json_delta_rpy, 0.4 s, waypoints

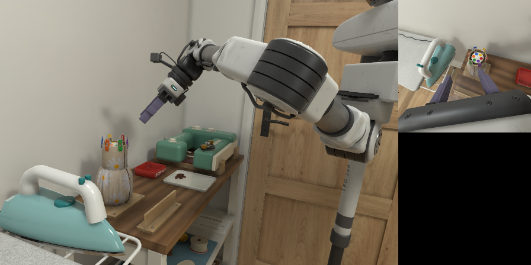R 753 -85 283, 63 11 -77, 17 -99 -1, 60. Camera 618 629 401, -2 -98 -21, -100 0 7

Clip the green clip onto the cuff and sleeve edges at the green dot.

{"done": true}
